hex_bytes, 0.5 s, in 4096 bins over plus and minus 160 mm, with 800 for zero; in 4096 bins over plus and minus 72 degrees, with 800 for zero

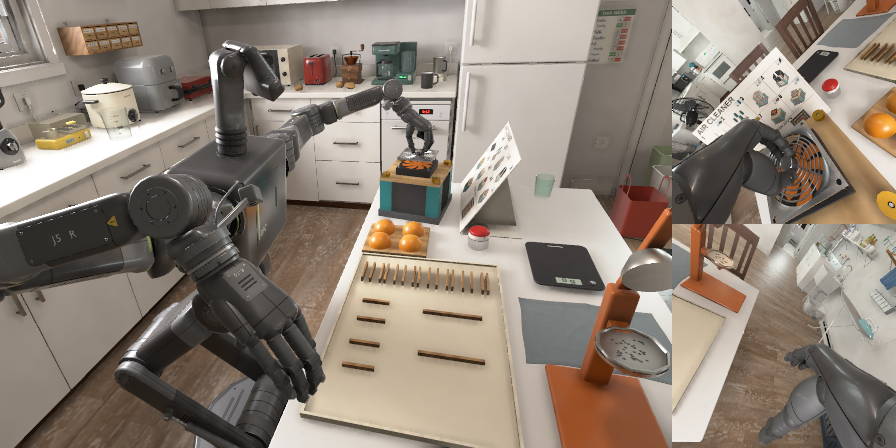R -95 384 371, 0 100 0, 85 0 -53, 96, tips 15 -12 123, 21 106 124, 4 106 125, -13 107 122, -28 104 102. L 261 475 1399, 0 100 0, -91 0 42, 16, tips 16 -32 124, 24 -63 125, 6 -62 125, -10 -43 56, -22 -42 51. Base. Camera 1452, -3 47 88, 100 6 0

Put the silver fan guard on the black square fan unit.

8008008008008008000008008008008008008008008008008008008008008008008058028B48097F4825FCF7EF7FD7F7800800800800800800800800800800800800800800800
